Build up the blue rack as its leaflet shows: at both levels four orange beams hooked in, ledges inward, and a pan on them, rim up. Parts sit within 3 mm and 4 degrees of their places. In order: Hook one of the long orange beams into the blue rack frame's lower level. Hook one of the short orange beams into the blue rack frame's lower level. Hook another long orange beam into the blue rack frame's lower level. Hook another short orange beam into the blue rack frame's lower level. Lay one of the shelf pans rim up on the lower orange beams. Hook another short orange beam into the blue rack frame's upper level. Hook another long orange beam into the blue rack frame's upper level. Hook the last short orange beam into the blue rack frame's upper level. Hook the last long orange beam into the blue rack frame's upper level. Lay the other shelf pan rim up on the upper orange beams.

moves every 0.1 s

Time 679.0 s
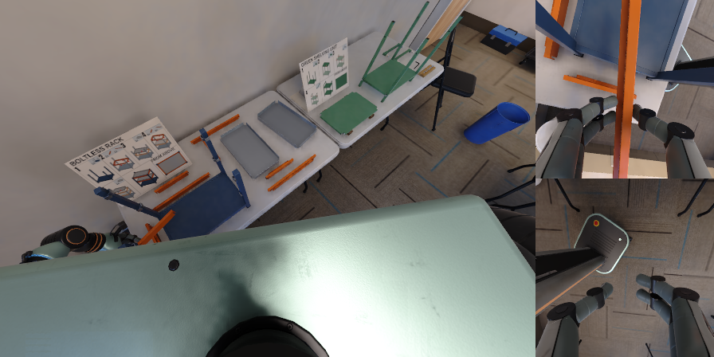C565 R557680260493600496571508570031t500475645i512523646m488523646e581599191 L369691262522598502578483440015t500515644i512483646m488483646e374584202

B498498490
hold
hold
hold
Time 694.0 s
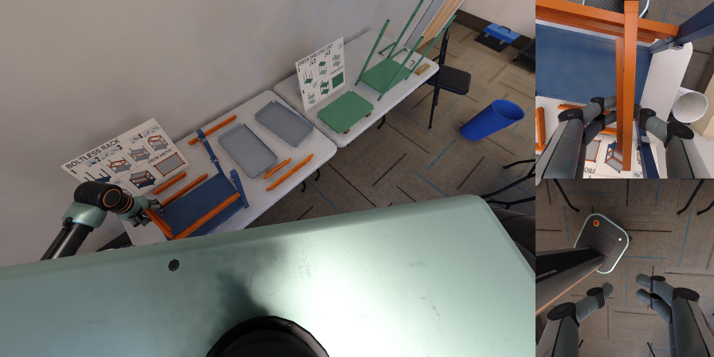C565 R557680260494600496571508570031t500475645i512523646m488523646e581599190 L392668287501600501430501428015t500516645i512484647m488485646e382599208

L496500498501507500500
hold
hold
hold
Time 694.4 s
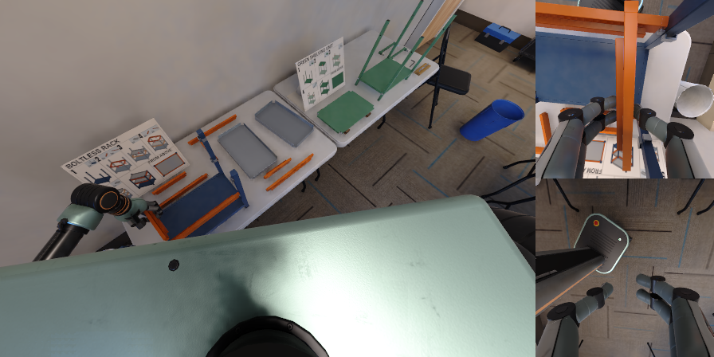C565 R557680260494600496571508570031t500475645i512523646m488523646e581599190 L391669286501600501426501433015t500516645i512484647m488485646e380596208

L496502496501498499500
L490505491501498497500
L488507490501498498500
L489507491
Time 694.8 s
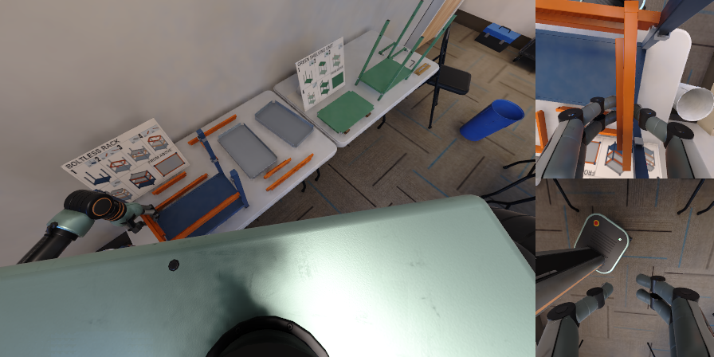C565 R557680260494600496571508570031t500475645i512523646m488523646e581599190 L387671283503600503428504431015t500516645i512484647m488485646e376589207

L490505492500499500500
L491504494
L492503497500501500500
L493502498500502500500
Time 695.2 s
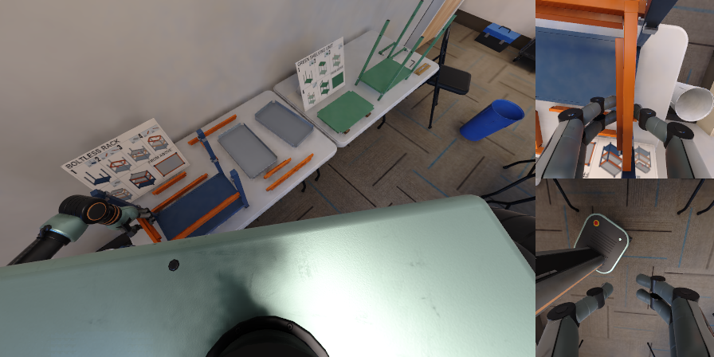C565 R557680260494600496571508570031t500475645i512523646m488523646e581599190 L382674280503600503427504431015t500516645i512484647m488485646e373585206

L494501498500504500500
L496501497500506500500
L497502496500507501500
L498503496500507501500
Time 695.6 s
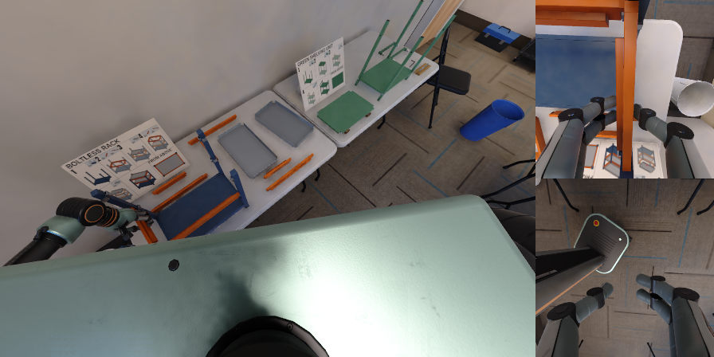C565 R557680260494600496571508570031t500475645i512523646m488523646e581599190 L380675279503600502422504438015t500516645i512484647m488485646e372583206

L500504497
L501506499
L501507500
L501508500
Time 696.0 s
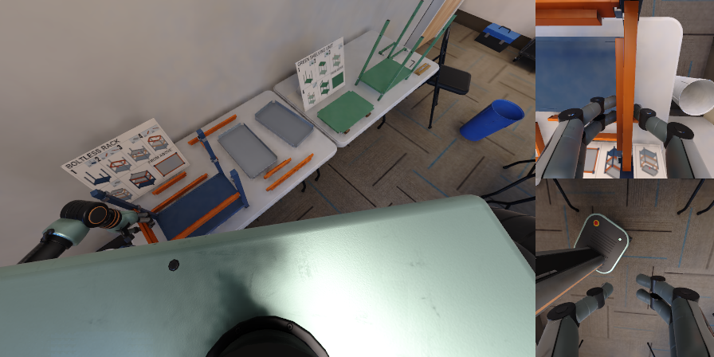C565 R557680260494600496571508570031t500475645i512523646m488523646e581599190 L380678279503600502420504440015t500516645i512484647m488485646e375586205

L501509500
L501509500
hold
L501501500
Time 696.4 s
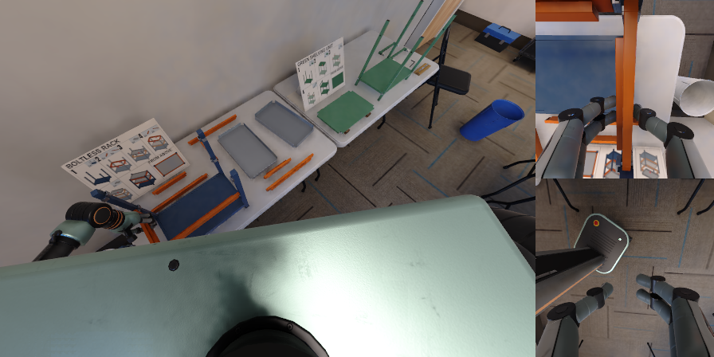C565 R557680260494600496571508570031t500475645i512523646m488523646e581599190 L380681279503600502420504440015t500516645i512484647m488485646e378591205

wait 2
L501500500t500488495i500511496m500510496
Lt500501500i500501500m500501500
L501499500t500501500i500499500m500499500
L501498500t500502500i500497500m500497500
L500494500t500503500i500496500m500496500
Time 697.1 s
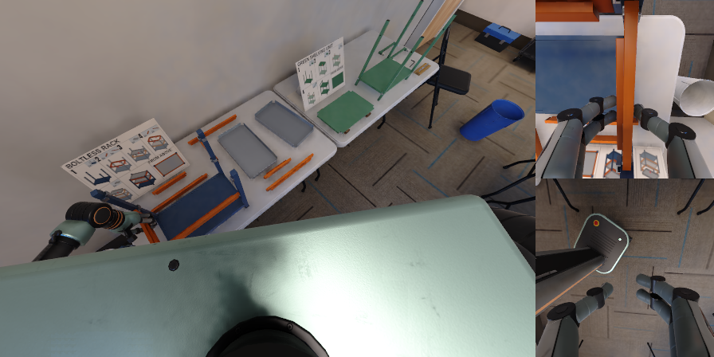C565 R557680260494600496571508570031t500475645i512523646m488523646e581599190 L380681278503600502420504440020t500519645i512482647m488483647e378591204

L500489500t500506500i500494500m500493500
L501482500
L502477501500499500500m500496500
L504477507501494503500
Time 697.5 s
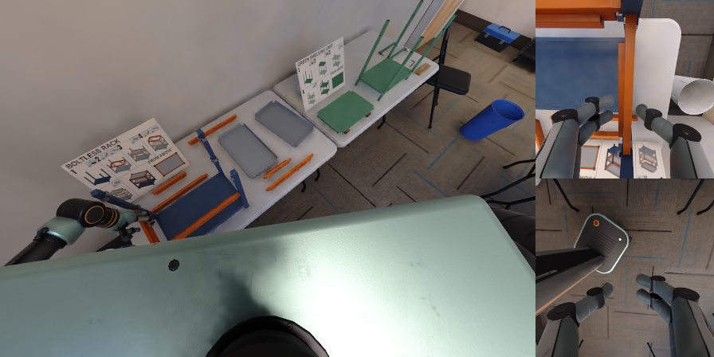C565 R557680260494600496571508570031t500475645i512523646m488523646e581599190 L380674279503600503421504439031t500524645i512476647m488476647e371580207

L506480514501487506500
L511482521501483508500
L517484523502481510500
L523490518502480512500
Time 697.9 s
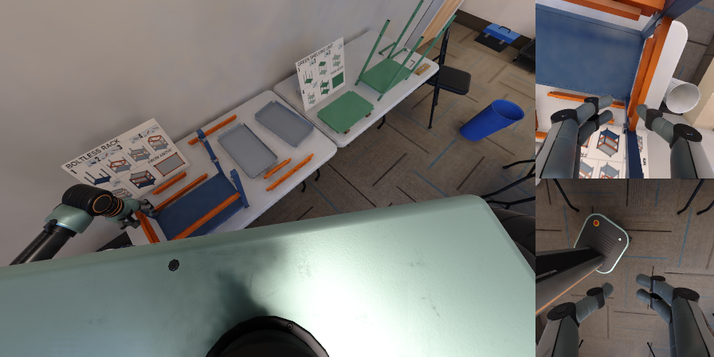C565 R557680260494600496571507570031t500475645i512523646m488523646e581599190 L384666287490599504437497422032t500525645i512476647m488476647e377592208

L526497510502482512500
L526504506501483511500
L524509506501483510500
L521515510499483509500
